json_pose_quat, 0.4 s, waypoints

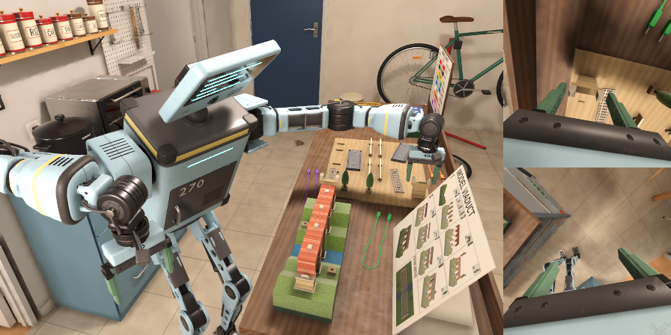R 411 -369 216, 0 0 -100, 0 -100 0, 110. L 544 635 86, 0 1 -100, -87 -50 0, 74. Base. Camera 998 -562 788, -66 57 -48, 67 74 -5
{"right": {"position": [0.411, -0.369, 0.216], "rotation": [0.001, -1.000, 0.001, 0.001], "gripper": 0.110}, "left": {"position": [0.544, 0.635, 0.086], "rotation": [0.002, -0.866, 0.500, 0.003], "gripper": 0.074}, "base": [0.000, 0.000, 0.000]}

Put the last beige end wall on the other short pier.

{"left": {"position": [0.545, 0.635, 0.060], "rotation": [0.002, -0.866, 0.500, 0.002]}}
